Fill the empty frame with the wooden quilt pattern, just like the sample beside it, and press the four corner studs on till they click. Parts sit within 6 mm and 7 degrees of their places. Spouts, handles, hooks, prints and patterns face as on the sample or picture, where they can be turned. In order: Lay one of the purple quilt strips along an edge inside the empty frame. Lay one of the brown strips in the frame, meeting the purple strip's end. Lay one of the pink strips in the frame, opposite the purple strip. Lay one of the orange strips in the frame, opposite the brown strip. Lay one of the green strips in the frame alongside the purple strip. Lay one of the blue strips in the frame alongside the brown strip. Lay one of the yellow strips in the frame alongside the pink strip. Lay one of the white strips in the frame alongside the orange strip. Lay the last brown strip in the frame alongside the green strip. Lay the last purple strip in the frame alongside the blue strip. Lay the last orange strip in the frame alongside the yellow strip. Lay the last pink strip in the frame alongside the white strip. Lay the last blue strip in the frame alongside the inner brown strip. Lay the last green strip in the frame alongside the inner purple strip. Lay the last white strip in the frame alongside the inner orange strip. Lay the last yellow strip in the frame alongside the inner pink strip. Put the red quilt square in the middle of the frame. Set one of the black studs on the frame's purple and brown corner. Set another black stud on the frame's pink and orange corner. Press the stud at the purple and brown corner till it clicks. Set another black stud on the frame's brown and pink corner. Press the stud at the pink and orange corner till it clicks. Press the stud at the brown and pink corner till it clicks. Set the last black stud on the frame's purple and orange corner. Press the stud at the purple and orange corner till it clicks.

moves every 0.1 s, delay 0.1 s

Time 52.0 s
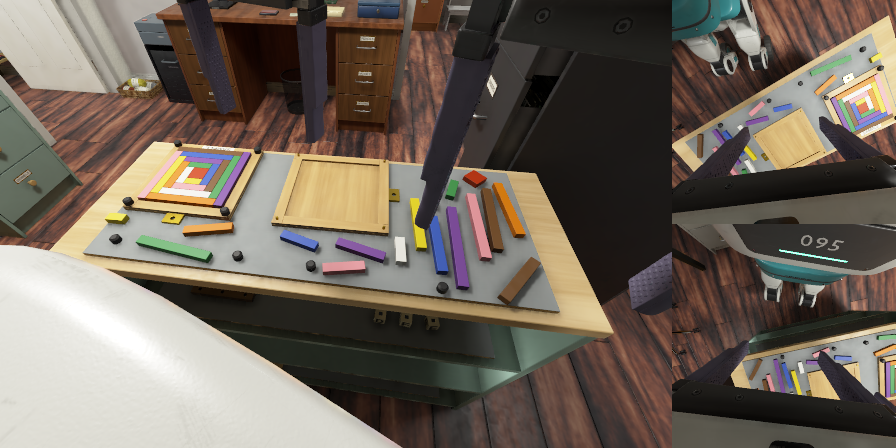C549 R533542282500600500413500549128e595486241 L479548337500600500413500549128e412482303 E529549

hold
B500500503
B500500511
B500500522
L499500500 B500500534
B500500544
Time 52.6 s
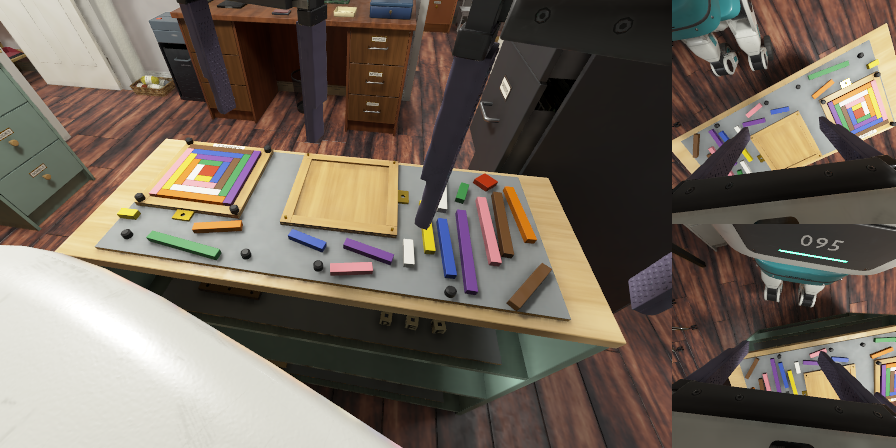C549 R533542282500600500413500548128e595486241 L479548337500600500413500549128e411482303 E529549

R499500500 L499500500 B500500553
L499500500 B500500561
B500500568
B500500573
B500500576
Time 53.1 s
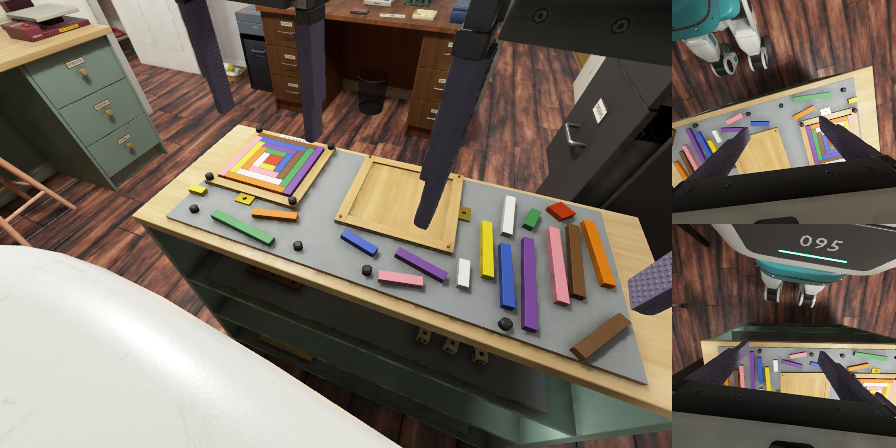C549 R533542282500600500413500548128e595486241 L479548337500600500413500548128e411482303 E529549

B500500577
R500500501 B500500577
B500500576
R500500500 B500500573
B500500568
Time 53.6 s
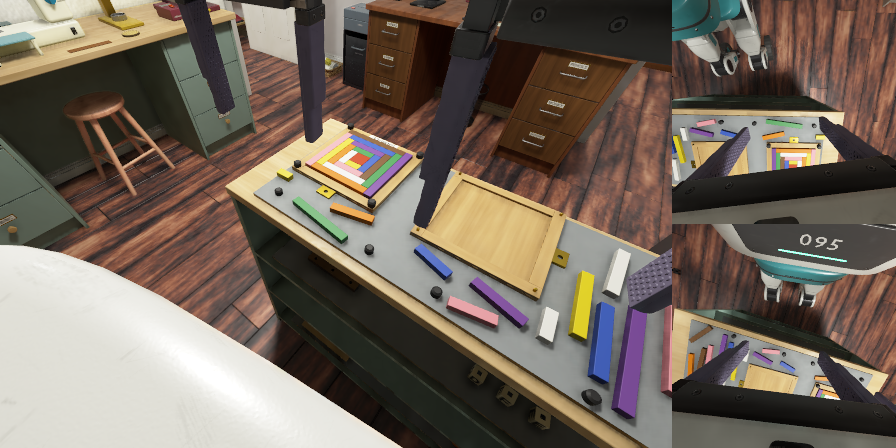C549 R533542282500600500413500549128e595486241 L479548337500600500413500549128e411482303 E529549

B500500561
B500500553
B500500545
B500500535
L501500500 B500500524
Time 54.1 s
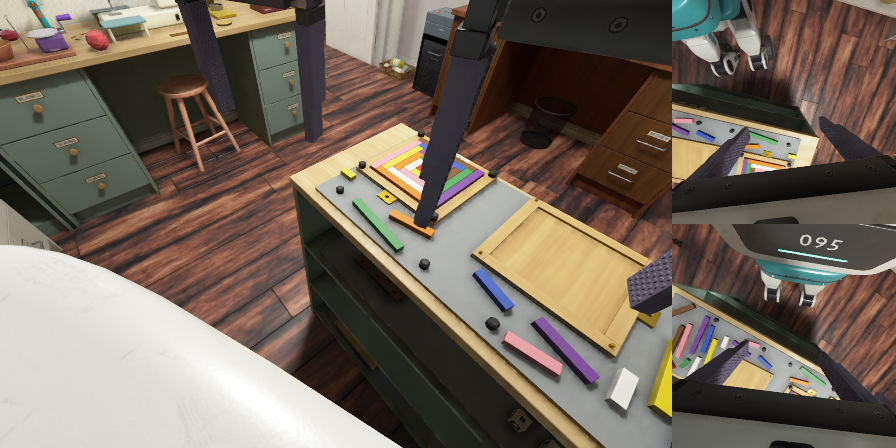C549 R533542282500600500413500548128e595486241 L479548337500600500413500549128e411482303 E529549

R501500499 B500500512
B504500503
L501500500 B517500499
B533500499
B544500500
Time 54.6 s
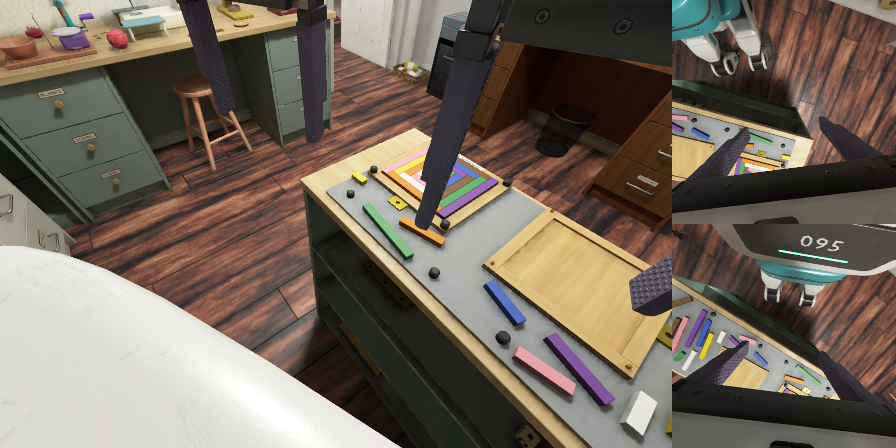C548 R533541282500600500413500548128e595487242 L479548337500600500413500549128e412482304 E529549

B546500500
B539500500
B524500500
B508500497
B499500488
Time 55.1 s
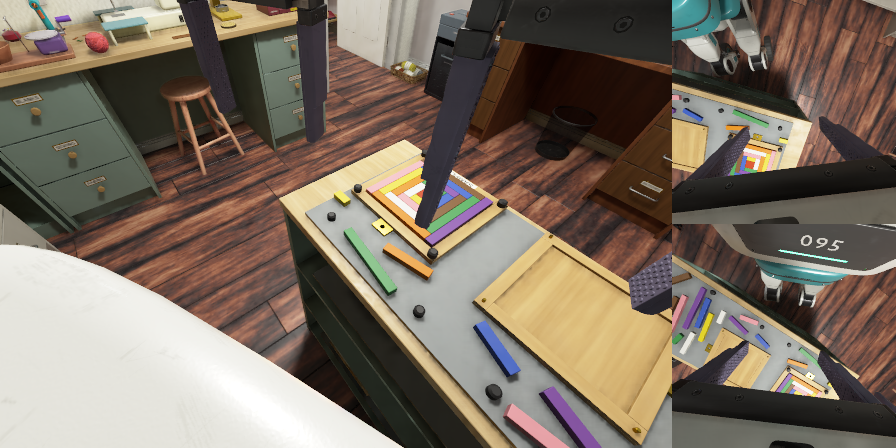C549 R533542282500600499413500549128e595486240 L479548337500600500413500548128e411482303 E529549

B498500474
B499500459
R502501501 L502501501 B500500447
L502500500 B500500438
B500500432
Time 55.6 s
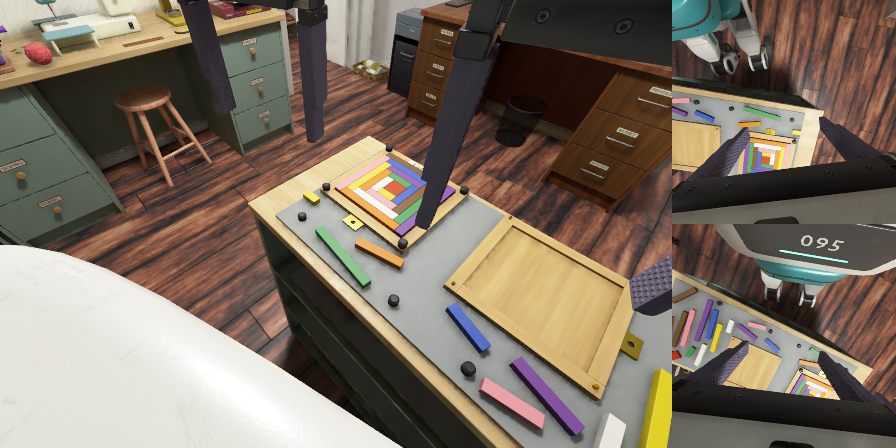C549 R533542282500600500413500549128e595487241 L479548337500600500413500549128e412482304 E529549

B500500429
B501500431
B501500436
B500500445
B500500456
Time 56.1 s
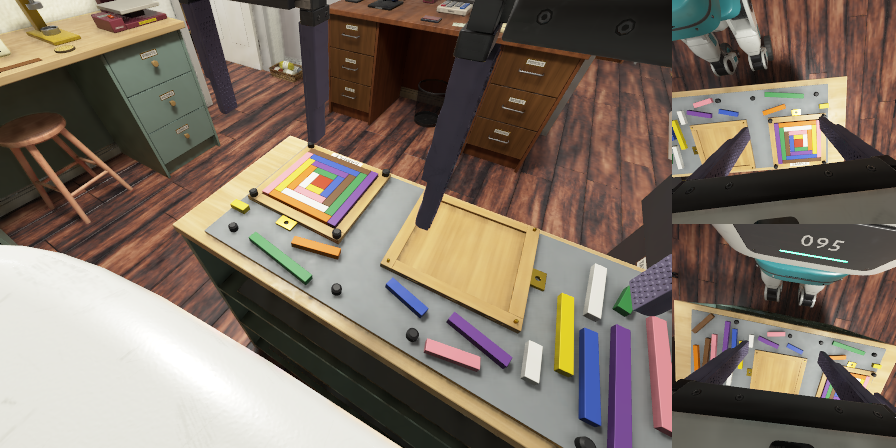C549 R533542282500600500413500549128e595487241 L479548337500600500413500549128e412481303 E529549

B500500470
L499500500 B500500486
R499500501 L498500500
hold
hold
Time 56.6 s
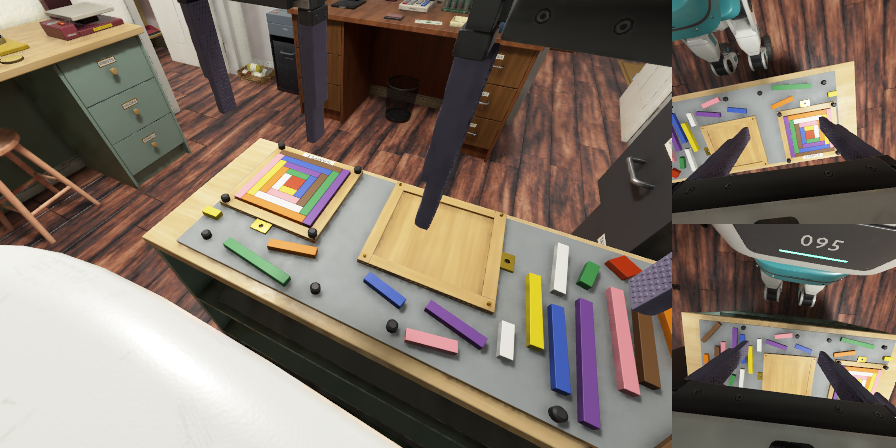C549 R533542282500600500413500548128e595487241 L479548337500600500413500548128e412482303 E529549

hold
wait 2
E496501
E476505
E446511
E418517
